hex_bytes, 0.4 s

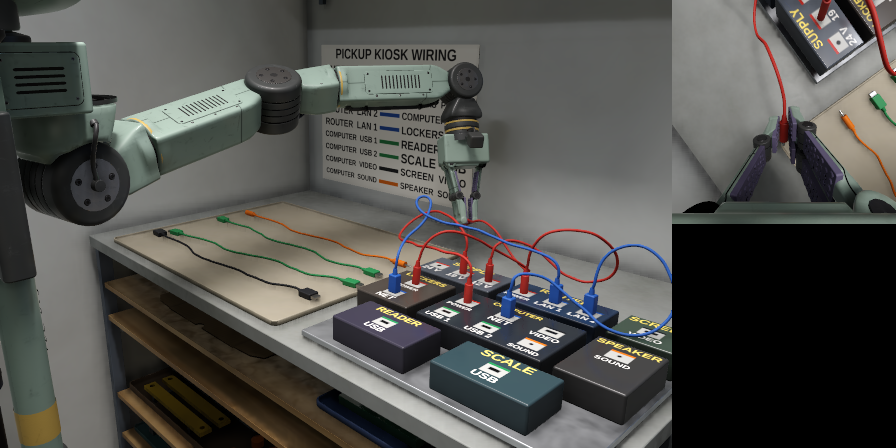R 240 308 1107, 4 94 -35, -99 0 -11, 10. Base. Camera 1207, 0 28 96, 100 1 0

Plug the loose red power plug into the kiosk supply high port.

93B91C6B28CDB31699FFF800800800
